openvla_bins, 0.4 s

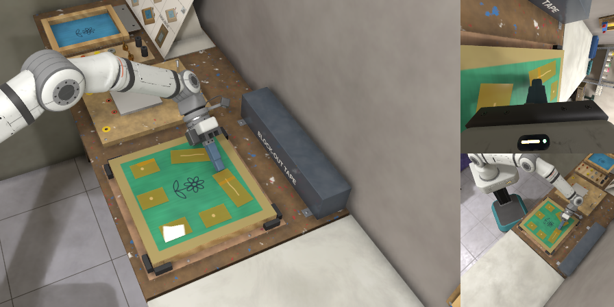R -29 32 1239, 41 91 4, 38 -13 -92, 0. Base. Camera 990, 3 -68 -74

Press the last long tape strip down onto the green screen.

125 81 88 128 128 128 108 128 128 128
